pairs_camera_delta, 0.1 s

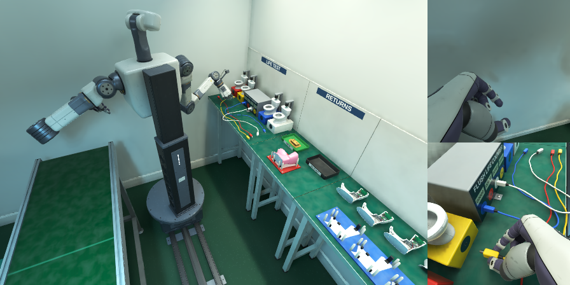R 144 -362 1785, 45 34 82, 40 74 -53, 2, tips 17 34 124, 16 57 126, 7 46 62, -10 43 56, -22 42 51. L -716 -214 1513, 53 47 71, 45 55 -70, 12, tips 15 -28 124, 15 -65 125, 6 -44 74, -10 -40 66, -22 -39 59. Base. Camera 894, -2 -78 -63

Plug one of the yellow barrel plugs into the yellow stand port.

R: position x=+10 y=+8 z=+6 rotation rx=-0.1 ry=+1.5 rz=+1.7 grip=-2 thumb thumb_x=+1 thumb_y=+13 thumb_z=-4 index index_x=+2 index_y=-14 index_z=-5 middle middle_x=+0 middle_y=+0 middle_z=+0 ring ring_x=+0 ring_y=+0 ring_z=+0 little little_x=+1 little_y=-1 little_z=+1 | L: position x=+0 y=+0 z=+0 grip=+1 thumb thumb_x=+0 thumb_y=+0 thumb_z=+0 index index_x=-1 index_y=-1 index_z=+0 middle middle_x=+0 middle_y=+0 middle_z=+0 ring ring_x=+0 ring_y=+0 ring_z=+0 little little_x=+1 little_y=+0 little_z=+0 | base forward=+0 left=+0 turn_left=+0.0
